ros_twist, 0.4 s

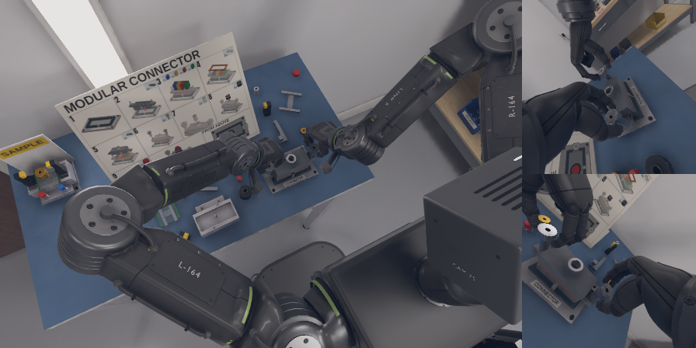R 402 -71 943, -1 -1 -100, 99 10 -1, 29, tips 12 19 104, 20 60 106, 5 61 105, -8 35 49, -18 34 45. L 408 61 941, 1 1 -100, -17 99 1, 27, tips 15 -19 104, 21 -59 105, 4 -60 105, -8 -36 47, -18 -35 43. Base. Camera 151 245 1711, 30 -19 -94, -44 -90 4

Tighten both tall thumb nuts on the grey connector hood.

right_twist: {linear: {x: 0.000, y: -0.001, z: 0.000}, angular: {x: 0.01, y: 0.01, z: 1.36}}
right_gripper: {position: 0.030}
right_thumb: {thumb_x: 0.000, thumb_y: 0.000, thumb_z: 0.000}
right_index: {index_x: 0.000, index_y: 0.000, index_z: 0.000}
right_middle: {middle_x: 0.000, middle_y: 0.000, middle_z: 0.000}
right_ring: {ring_x: 0.000, ring_y: -0.001, ring_z: 0.007}
right_little: {little_x: 0.000, little_y: 0.000, little_z: 0.000}
left_twist: {linear: {x: -0.002, y: -0.001, z: 0.000}, angular: {x: 0.01, y: 0.01, z: 1.32}}
left_gripper: {position: 0.030}
left_thumb: {thumb_x: -0.004, thumb_y: 0.002, thumb_z: 0.000}
left_index: {index_x: -0.001, index_y: -0.006, index_z: 0.000}
left_middle: {middle_x: 0.003, middle_y: -0.002, middle_z: 0.000}
left_ring: {ring_x: 0.000, ring_y: 0.006, ring_z: 0.011}
left_little: {little_x: -0.001, little_y: 0.002, little_z: 0.009}
cmd_vel: {linear: {x: 0.000, y: 0.000}, angular: {z: 0.000}}
